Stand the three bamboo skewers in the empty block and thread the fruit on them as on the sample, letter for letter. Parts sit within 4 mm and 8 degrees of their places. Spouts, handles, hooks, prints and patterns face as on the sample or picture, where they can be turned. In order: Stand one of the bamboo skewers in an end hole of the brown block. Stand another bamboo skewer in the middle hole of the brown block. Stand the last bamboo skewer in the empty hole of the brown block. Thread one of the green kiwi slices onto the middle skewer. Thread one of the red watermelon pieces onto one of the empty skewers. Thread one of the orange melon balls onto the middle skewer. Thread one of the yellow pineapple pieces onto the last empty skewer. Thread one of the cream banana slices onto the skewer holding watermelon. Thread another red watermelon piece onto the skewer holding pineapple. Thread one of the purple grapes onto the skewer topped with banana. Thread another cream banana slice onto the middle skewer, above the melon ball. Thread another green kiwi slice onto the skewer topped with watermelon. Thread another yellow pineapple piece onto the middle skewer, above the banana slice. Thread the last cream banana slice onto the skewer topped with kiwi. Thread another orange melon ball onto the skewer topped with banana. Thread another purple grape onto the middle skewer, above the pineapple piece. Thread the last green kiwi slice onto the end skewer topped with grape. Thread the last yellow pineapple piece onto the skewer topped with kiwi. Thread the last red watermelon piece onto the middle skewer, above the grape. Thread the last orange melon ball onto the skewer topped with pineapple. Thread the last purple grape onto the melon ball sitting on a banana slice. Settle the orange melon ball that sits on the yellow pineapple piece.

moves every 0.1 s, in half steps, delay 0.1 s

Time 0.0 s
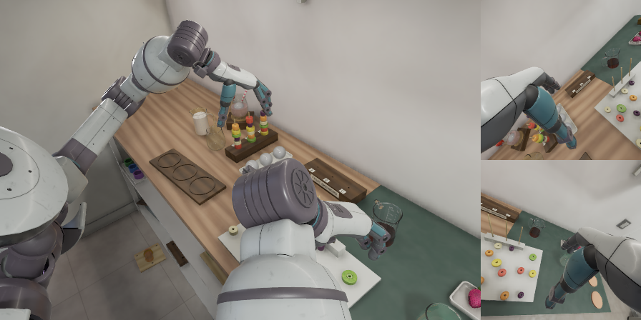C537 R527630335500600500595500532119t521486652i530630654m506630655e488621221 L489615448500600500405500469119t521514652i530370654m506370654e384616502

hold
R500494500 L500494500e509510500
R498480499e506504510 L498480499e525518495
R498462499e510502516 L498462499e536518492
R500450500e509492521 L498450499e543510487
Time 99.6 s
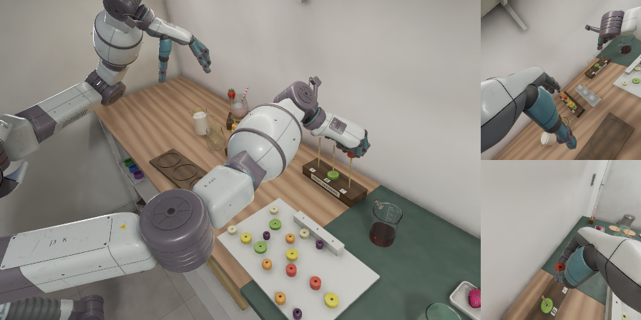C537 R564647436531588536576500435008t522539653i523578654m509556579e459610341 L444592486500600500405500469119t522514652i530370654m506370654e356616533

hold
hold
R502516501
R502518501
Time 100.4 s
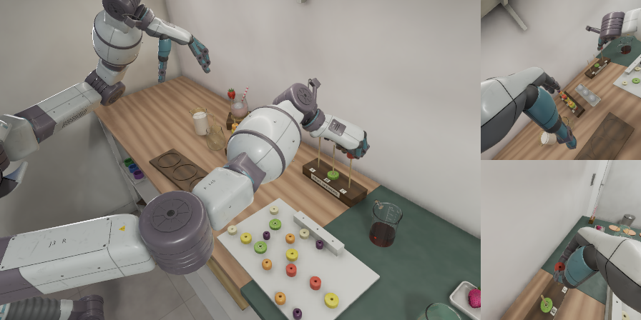C537 R564648436531588536576500435008t524538653i523578654m509556579e459611341 L444592486500600500405500469119t521514652i530370654m506370654e356616533

hold
hold
Rt499525492m500500499
R502518501
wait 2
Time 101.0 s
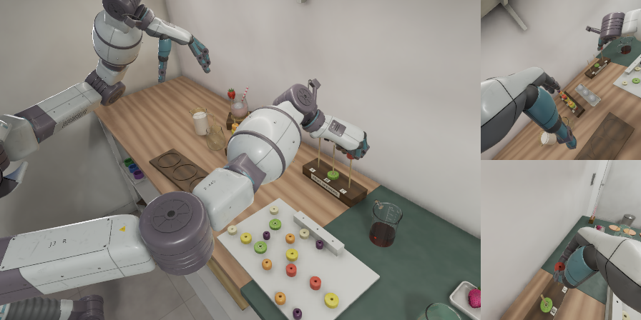C537 R564648436531588536576500435008t523538653i523578654m509556578e459611341 L444592486500600500405500469119t521514652i530370654m506370654e356616533

R504518502
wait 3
R502510501t499513497i502487497
R502504501t501500500i500499500
R502498501t500499500i500501500
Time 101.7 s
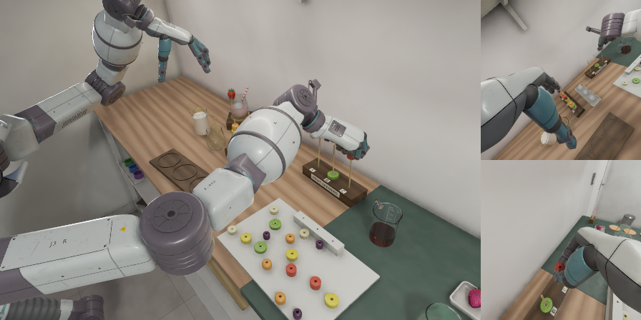C537 R564648436531588536576500435008t523538653i523578654m509556578e459611341 L444592486500600500405500469119t522514652i530370654m506370654e356616533

R499496502
R499494502t500500499i500501500
R499492502
R497482501t500498500i500502500
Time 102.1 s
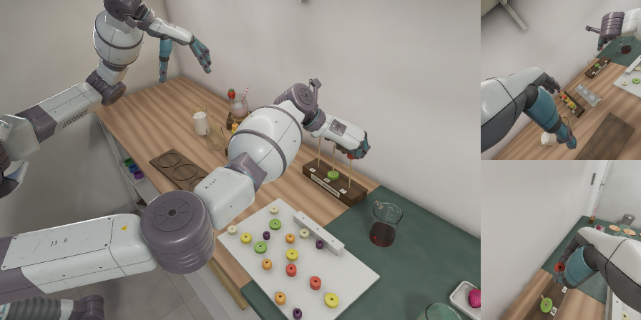C537 R564648436531588536576500434012t523536653i523581654m509556578e459610341 L445593486500600500405500469119t522514652i530370654m506370654e356616533

R496472500t500497500i500502499
R498476499
Rt499497500i499501500m500499505
R500502500i500501501m500499507
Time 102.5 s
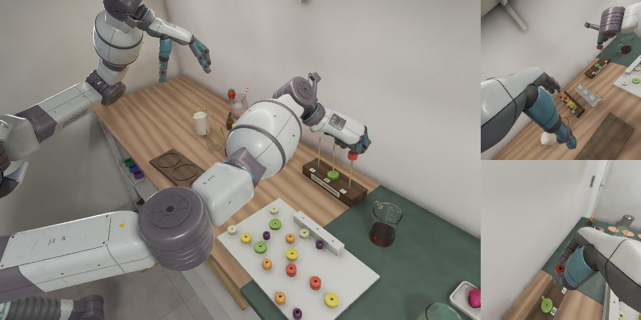C537 R563643436531588536575500434015t523533653i523582654m509556578e459608341 L445592486500600500405500469119t521514652i530370654m506370654e356616533

Ri500501501m500501509
Rt499499500m500500504
Ri500501500m500500503
Rm500500503
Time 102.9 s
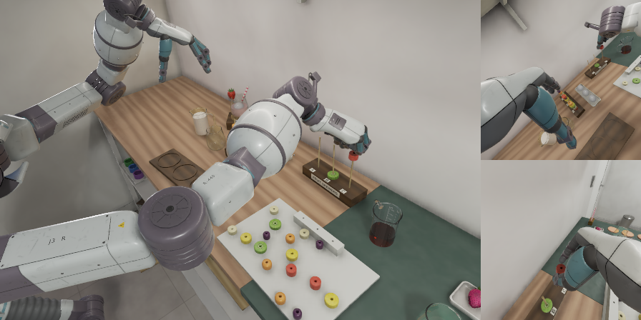C537 R564643436531588536576500434017t522532653i523584655m509555587e459608341 L445593486500600500405500469119t521514652i530370654m506370654e356616533

R498500499
Rm500500503
Rm500500503
hold
Rm500500502
R505500496t499502500i500497500
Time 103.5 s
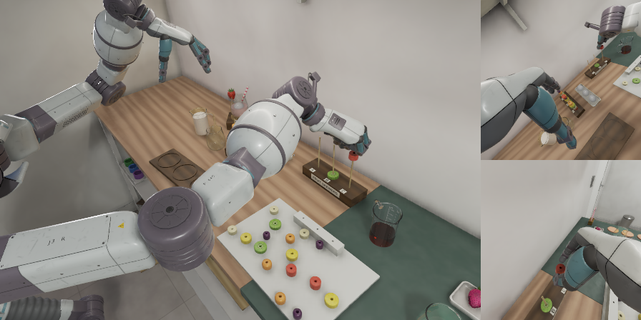C537 R563643436531588536576500434018t522531653i523585655m509555591e459608341 L445593486500600500405500469119t522514652i530370654m506370654e356616533

R512500490t499505500i500494500
R513500489t500509500i501491500
R506500492t500510500i501490500
R502500496i500496500
